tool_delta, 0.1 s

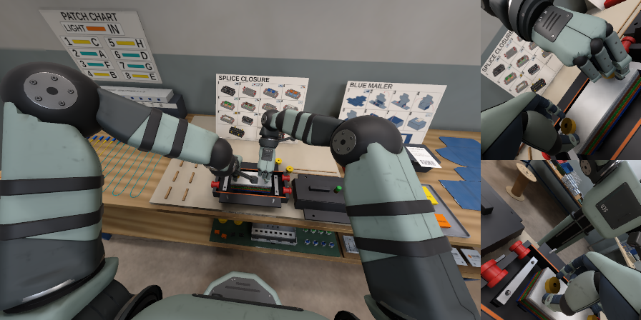R 95 483 340, 0 100 0, -20 0 -98, 18, tips 13 18 105, 13 61 105, 6 36 56, -8 34 51. L -13 482 349, 0 100 0, -19 1 -98, 20, tips 13 -18 105, 12 -63 106, 5 -37 56, -8 -34 50. Base. Head 6 49. Camera 583, 0 75 66, 100 0 0

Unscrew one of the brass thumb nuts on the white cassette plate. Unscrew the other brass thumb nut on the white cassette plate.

R500500501500500541501t499499500i500500500m499500505r500499503 L499499500500500541501t500501500i501500500m500501504r500501503 B500500500
